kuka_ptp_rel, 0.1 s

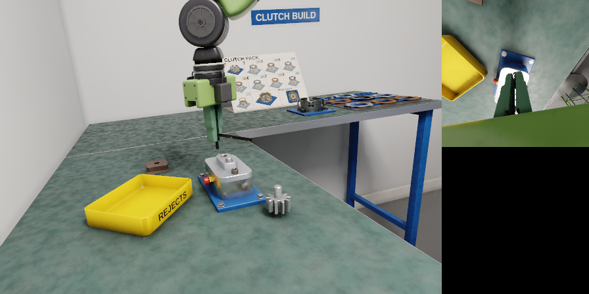R joints 3 44 84 0 52 36, 966 -42 85, 0 0 -100, -62 -79 0, 5. Torso joints 595. Base. Camera 886 571 260, 11 -95 -29, -99 -9 -8

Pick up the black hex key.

PTP_REL {A1 -0.30, A2 -0.34, A3 0.93, A4 -1.03, A5 -1.58, A6 1.24}
GRIP(0.5)
